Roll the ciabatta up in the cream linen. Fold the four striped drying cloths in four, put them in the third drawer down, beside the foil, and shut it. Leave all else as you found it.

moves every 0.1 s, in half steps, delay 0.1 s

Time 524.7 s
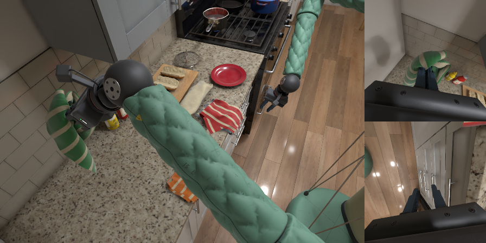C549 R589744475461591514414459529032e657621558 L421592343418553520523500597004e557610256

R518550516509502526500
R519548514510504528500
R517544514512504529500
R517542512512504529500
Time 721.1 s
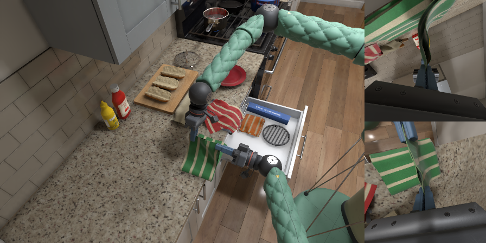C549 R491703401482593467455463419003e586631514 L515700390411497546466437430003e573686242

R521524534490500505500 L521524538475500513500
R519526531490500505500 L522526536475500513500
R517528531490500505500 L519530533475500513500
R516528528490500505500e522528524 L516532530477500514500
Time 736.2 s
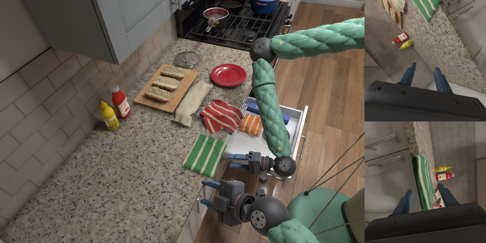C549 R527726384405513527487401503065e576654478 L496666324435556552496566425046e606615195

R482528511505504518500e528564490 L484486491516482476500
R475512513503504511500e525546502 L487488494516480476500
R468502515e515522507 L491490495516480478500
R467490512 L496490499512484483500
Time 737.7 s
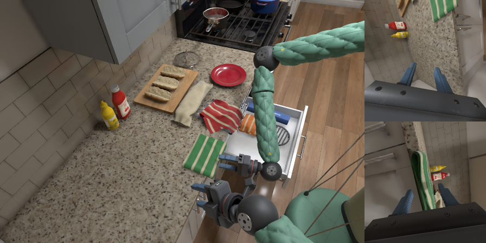C549 R517728387405506530494400501065e581662480 L492664322439562549524574437046e604612197

hold
hold
hold
R499498502
R495498503499498502500
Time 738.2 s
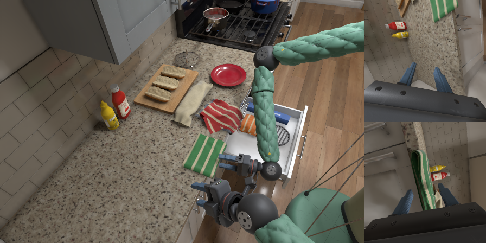C549 R517728387405506529494400501065e581662480 L492663323439562549524574437046e604613197

R492496504
R492496506
R492496506
R494496504
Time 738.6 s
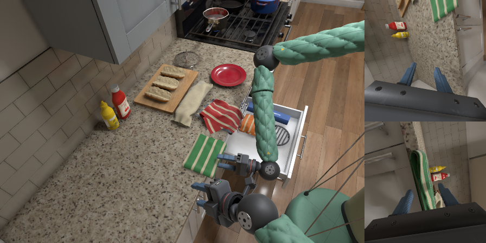C549 R515728388404506529495400501065e581661481 L492664323439562549524574437046e604613197

R497496503
R497496503
R499496504499500502500
R501494503
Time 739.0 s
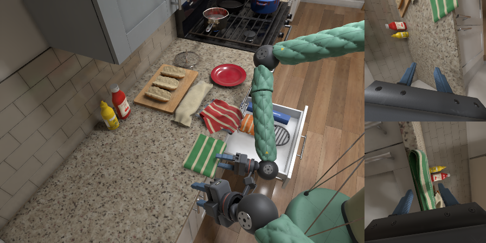C549 R514728388404505529495400501065e581661481 L492663323439562549524574437046e604613197

R502494501
R502490501
R501488503
R501490503e494494494
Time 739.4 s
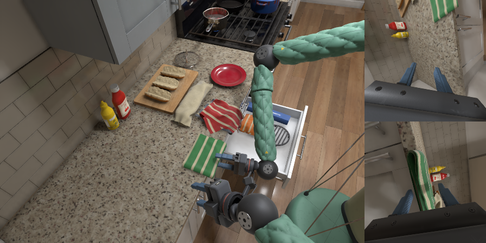C549 R514726388404505529495400502065e581661481 L492663323439562549524574437046e604613197

hold
hold
hold
hold
R504496501500500500491
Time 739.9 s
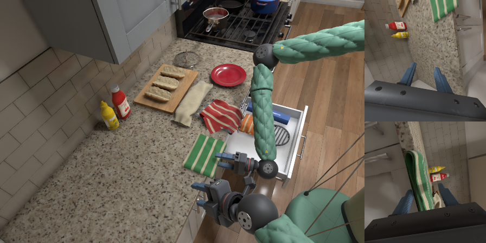C549 R514726388404505529495400502065e581660481 L492664323439562549524574437046e604613197

hold
R501494503500500500491
R501492503500500500491
R502490501500500500491
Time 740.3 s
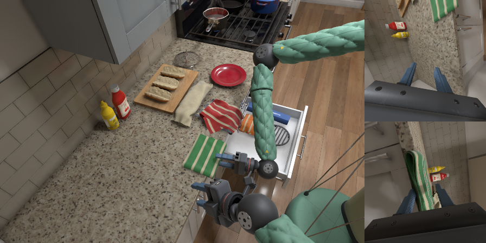C549 R514725389404505529495400501047e581659481 L492663323439562549524574437046e604613197

R504492501500500500491
R504494501499500502491
R501496503499500502491
R502496501500500500491
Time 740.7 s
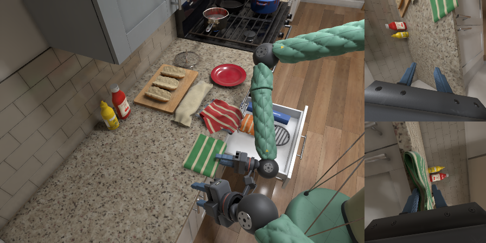C549 R514725388404505529496400502029e581659481 L492663323439562549524574437046e604613197

R502496501500500500491
R504498501500500500491
R503498503500500500491
hold
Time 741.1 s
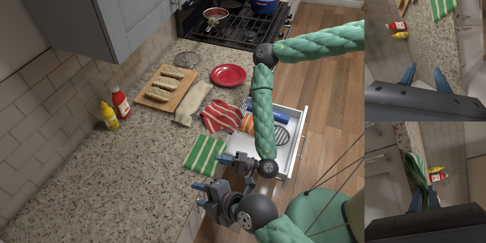C549 R514725388404505529495400501015e581659482 L492664323439562549524574437046e604613197

R501496503500500500493
hold
R502498501
hold
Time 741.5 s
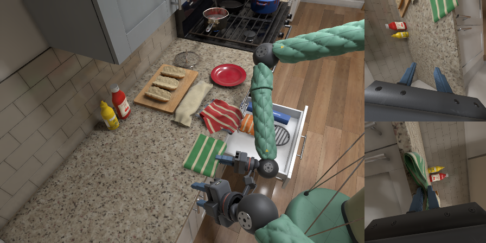C549 R514725388404505529495400501014e581659482 L492663323439562549524574437046e604613197

R504498501500500500494
hold
hold
R501496503
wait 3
R502494501500500500510
R502492501500500500509
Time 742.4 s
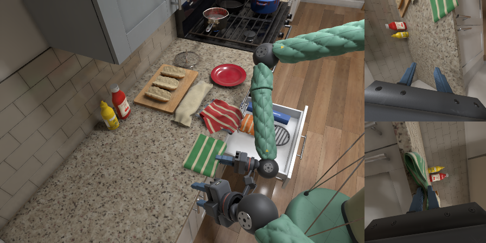C549 R514724388404505529495400501014e581659482 L492663323439562549524574437046e604613197

R502492501
R503492503
hold
hold
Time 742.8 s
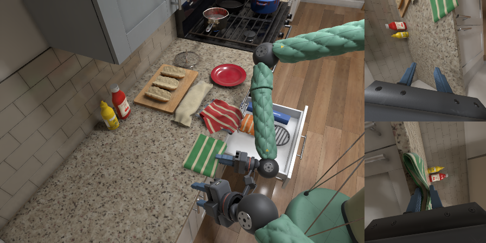C549 R514723389404505529495400501023e581659482 L492663323439562549524574437046e604613197

R502498501
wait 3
R506496502
R508496501
R509498499
